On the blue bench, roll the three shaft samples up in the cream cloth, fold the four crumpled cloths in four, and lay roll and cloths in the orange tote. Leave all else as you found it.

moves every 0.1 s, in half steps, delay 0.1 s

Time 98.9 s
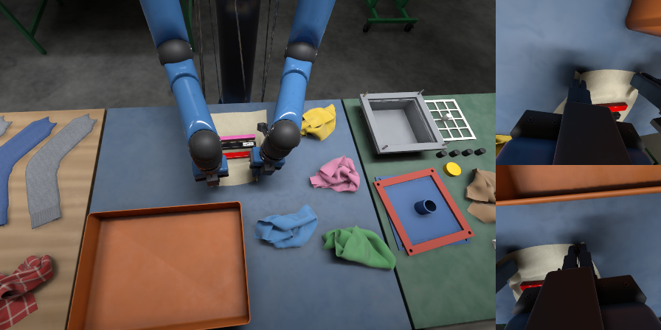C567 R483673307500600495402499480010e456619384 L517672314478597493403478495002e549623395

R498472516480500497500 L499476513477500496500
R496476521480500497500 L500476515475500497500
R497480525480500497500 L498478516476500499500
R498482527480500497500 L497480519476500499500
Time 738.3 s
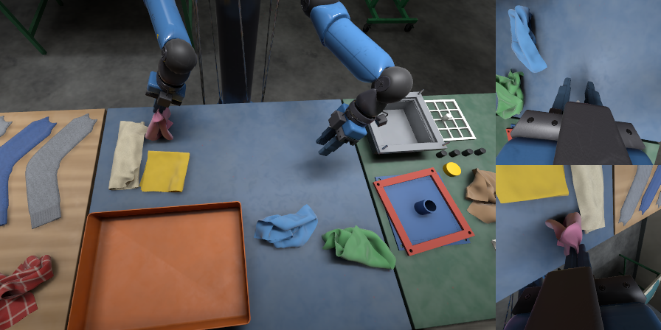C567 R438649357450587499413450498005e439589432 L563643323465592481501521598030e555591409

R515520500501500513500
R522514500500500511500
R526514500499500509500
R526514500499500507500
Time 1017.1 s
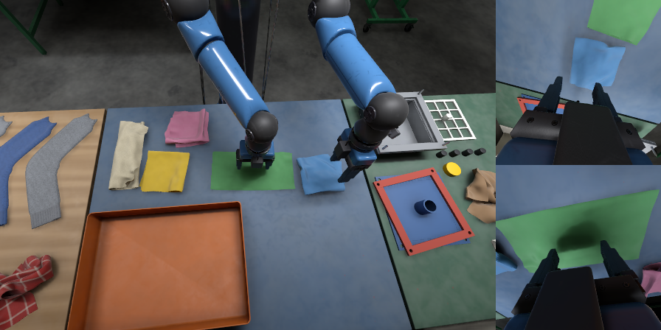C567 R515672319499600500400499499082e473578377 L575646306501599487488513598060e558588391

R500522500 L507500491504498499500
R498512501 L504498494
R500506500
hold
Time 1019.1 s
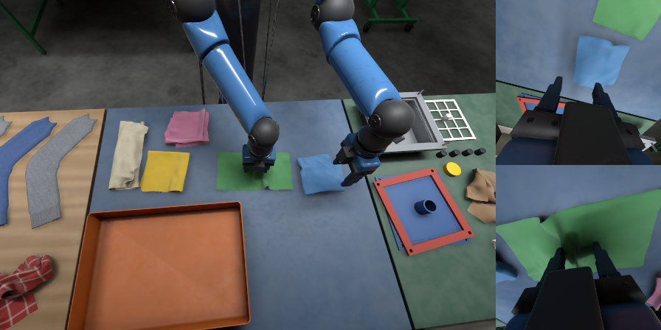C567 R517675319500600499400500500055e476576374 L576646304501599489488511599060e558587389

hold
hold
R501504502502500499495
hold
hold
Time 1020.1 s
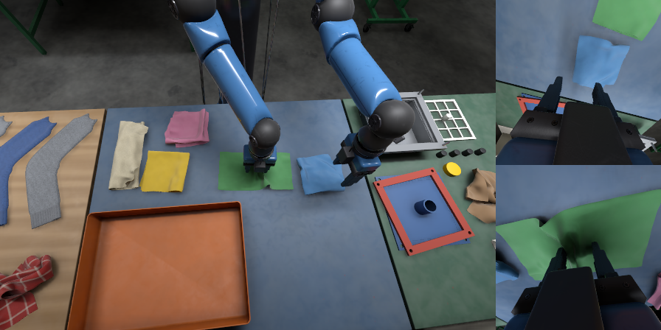C567 R518675319500600500400500500045e476575373 L576646304501599489488511599060e559587389

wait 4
R499504503500498500495
hold
hold
hold
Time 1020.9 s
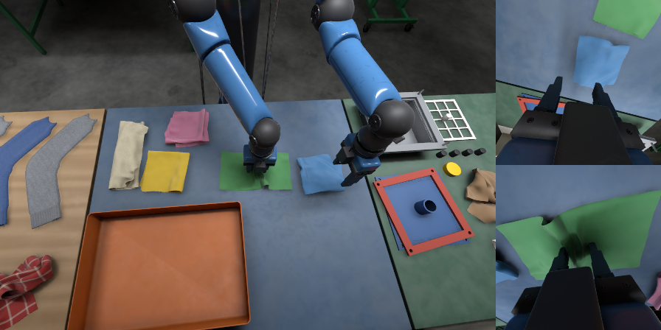C567 R518675319500600500400500500039e476575373 L576646304501599489488511599060e559587389

R499506503500500500494
hold
hold
hold
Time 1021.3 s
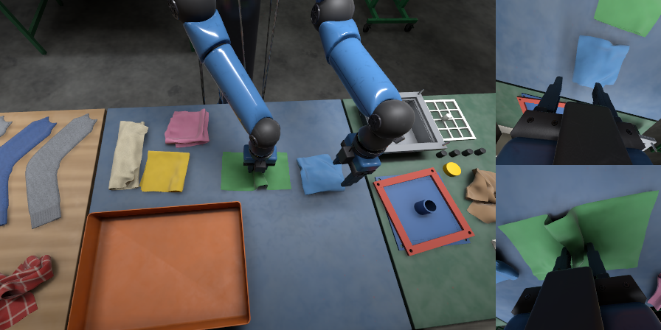C567 R518675319500600499400500500034e476575373 L576646304501599489488511599060e559587389

R497504503501500502494
hold
hold
hold
R499504503500500500494
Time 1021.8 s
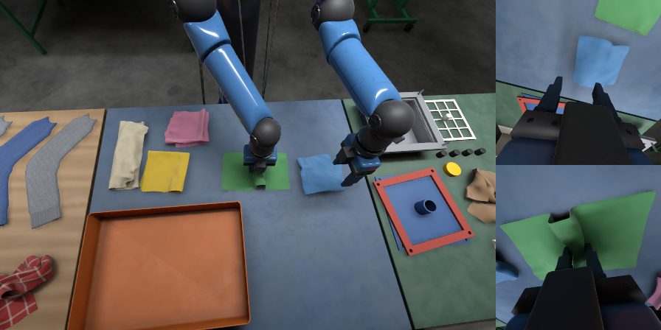C567 R518675319500600499400500500028e476575373 L576646304501599489488511599060e559587389

hold
hold
hold
R497504503500500500495
hold
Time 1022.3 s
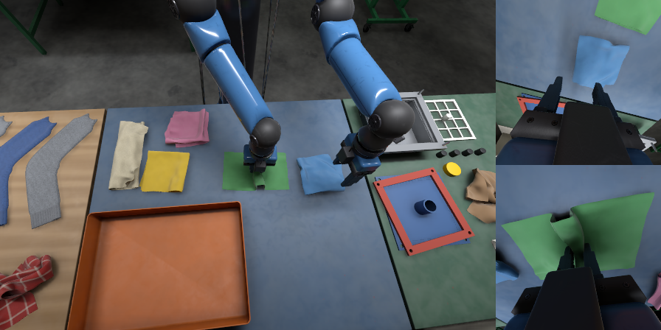C567 R518675319500600499400500500022e476575373 L576646304501599489488511599060e559587389

hold
hold
R499506503502500499493
hold
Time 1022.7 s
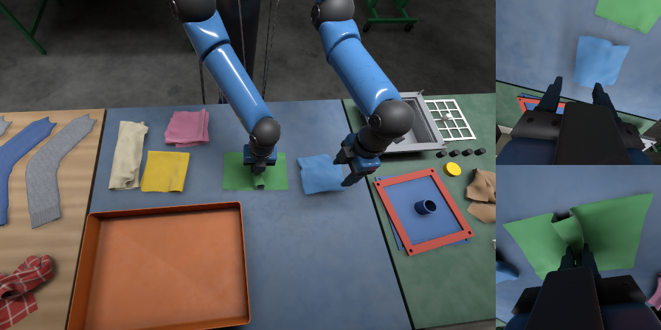C567 R518675319500600499400500500013e476575373 L576646304501599489488511599060e559587389

R496504501
hold
R499506503501500502494
R499506503501500502494
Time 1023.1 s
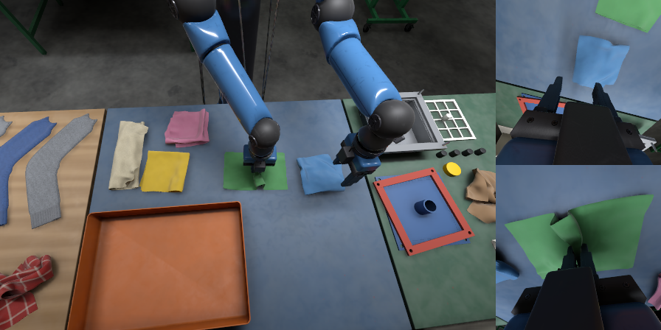C567 R518675319500600500400500500009e476575373 L576646304501599489488511599060e559587389

hold
hold
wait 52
R497502503
R497496503
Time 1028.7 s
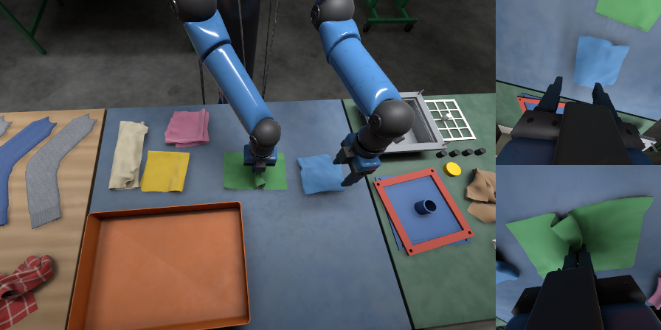C567 R518675319500600500400500500009e477575373 L576646304501599489488511599060e559587389

R496490501
R498482501 L500500500
R501474502
R501470502
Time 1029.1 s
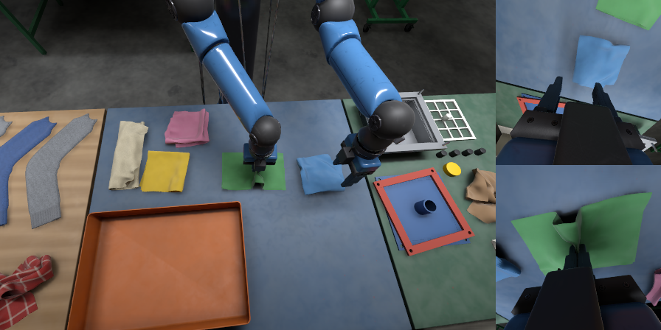C567 R518672319500600500400500500006e475577375 L576646304501599489488511599060e559587389

R500472500
R498478501500500500490
R500484500
R500490500
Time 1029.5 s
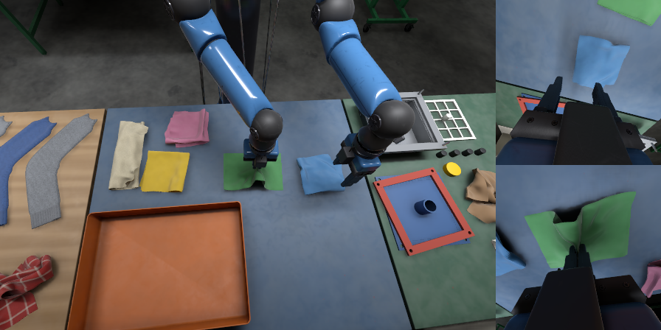C567 R518667319500600500400500500006e472579379 L576646304501599489488511599060e559587389

hold
hold
hold
hold
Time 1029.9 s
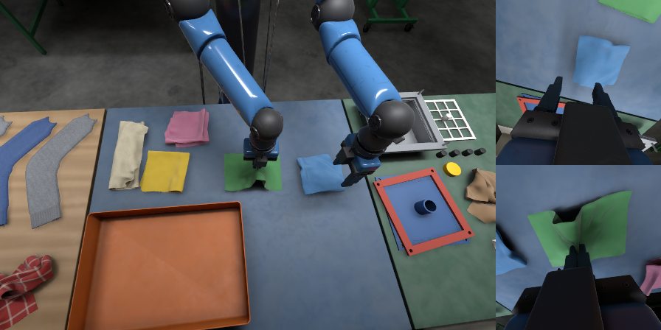C567 R518666319500600500400500500006e472579379 L576646304501599489488511599060e559587389

hold
hold
hold
hold
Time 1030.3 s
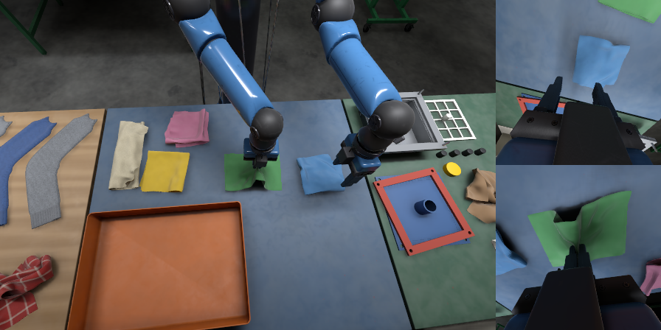C567 R518666319500600500400500500006e472579379 L576646304501599489488511599060e559587389

hold
hold
hold
hold
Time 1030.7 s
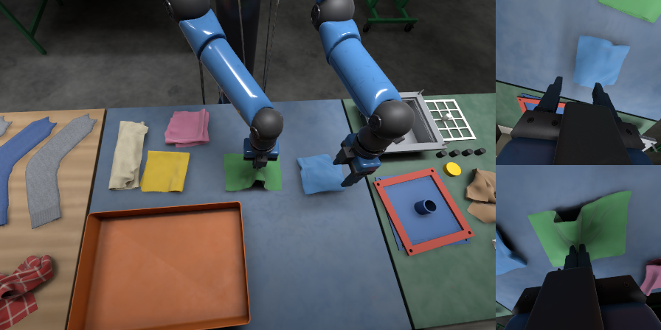C567 R518666319500600500400500500006e472579379 L576646304501599489488511599060e559587389

hold
hold
hold
hold
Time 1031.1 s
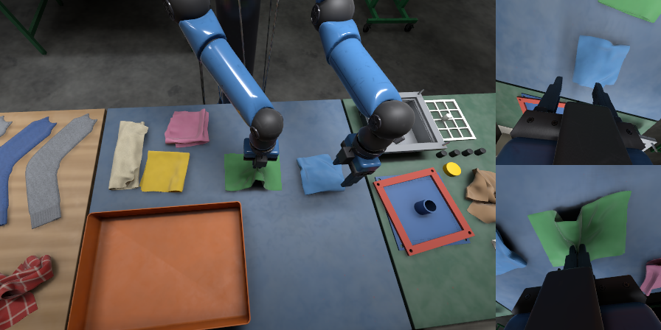C567 R518666319500600500400500500006e472579379 L576646304501599489488511599060e559587389

hold
hold
hold
hold
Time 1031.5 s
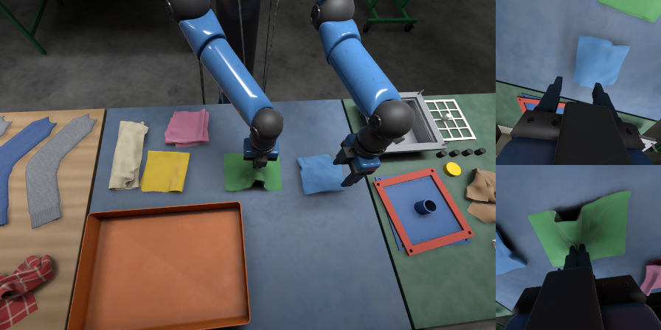C567 R518666319500600500400500500006e472579379 L576646304501599489488511599060e559587389

hold
hold
hold
hold
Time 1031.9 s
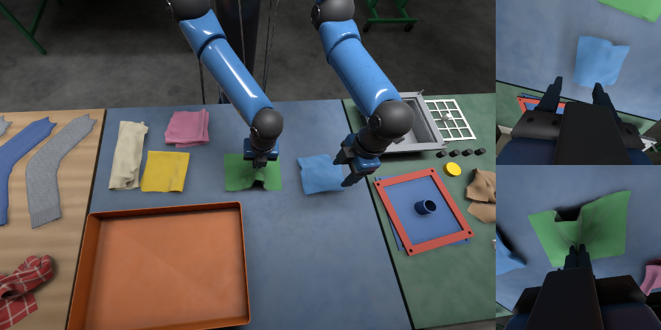C567 R518666319500600500400500500006e472579379 L576646304501599489488511599060e559587389

hold
R500494500
R500488500
R501480502
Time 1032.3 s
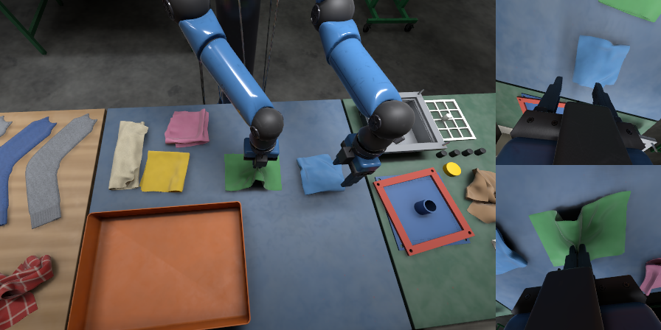C567 R518665319500600500400500500006e472580379 L576646304501599489488511599060e559587389

R501474502
R500472500
R500472500
R498478501
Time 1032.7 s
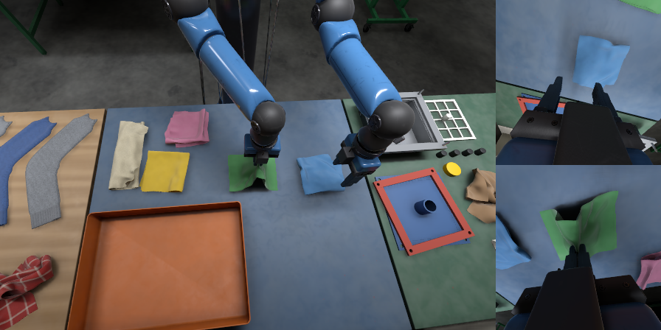C567 R518660319500600500400500500006e471581380 L576646304501599489488511599060e559587389

R498486501
R500494500
hold
hold
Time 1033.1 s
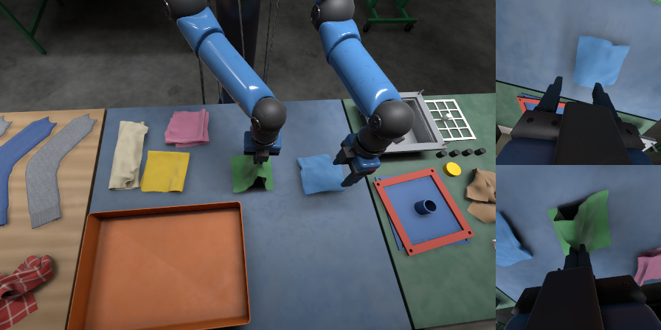C567 R518657319500600500400500500006e470581381 L576646304501599489488511599060e559587389

hold
hold
hold
hold
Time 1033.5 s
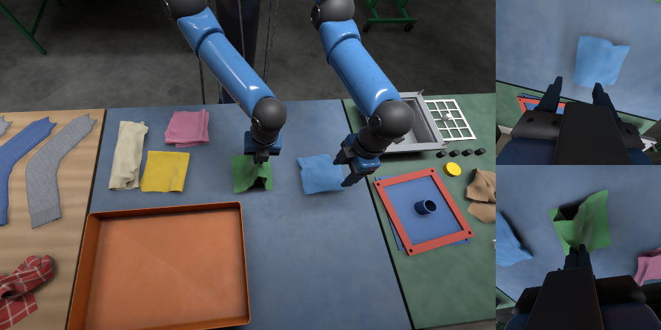C567 R518657319500600500400500500006e470581381 L576646304501599489488511599060e559587389

hold
hold
hold
hold
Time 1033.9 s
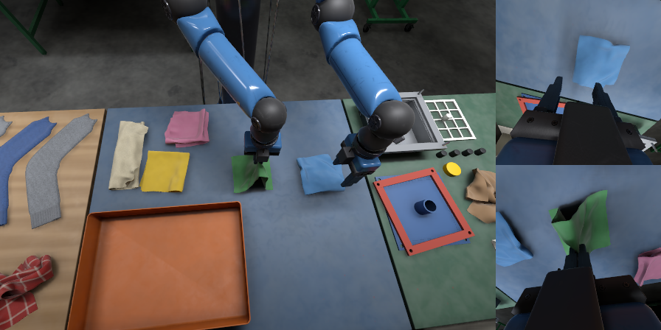C567 R518657319500600500400500500006e470581381 L576646304501599489488511599060e559587389

hold
hold
hold
hold
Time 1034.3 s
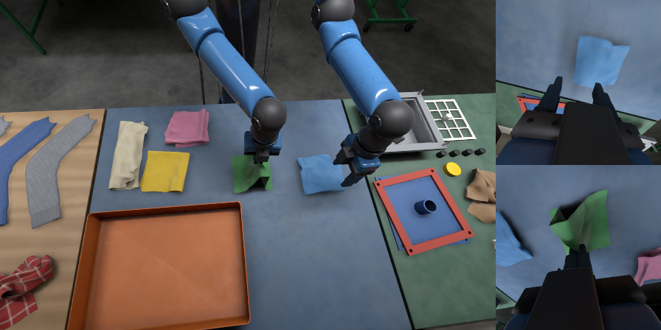C567 R518657319500600500400500500006e470581381 L576646304501599489488511599060e559587389

hold
hold
hold
hold
